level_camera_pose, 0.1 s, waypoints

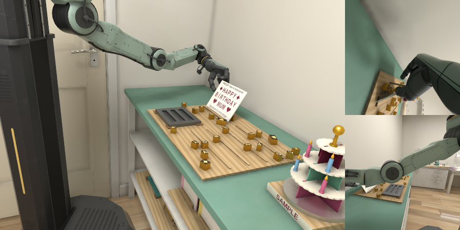R 260 357 1268, -8 60 -80, 99 -5 -14, 15, tips 19 32 148, 21 79 150, 8 53 89, -13 48 80. Base. Camera 452, 2 38 93, 100 -6 0
R565589567492560420599495486015t500500500i500500500m500500500r500500500 B500500500

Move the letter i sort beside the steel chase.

R567595564482563425598504481015r499500500
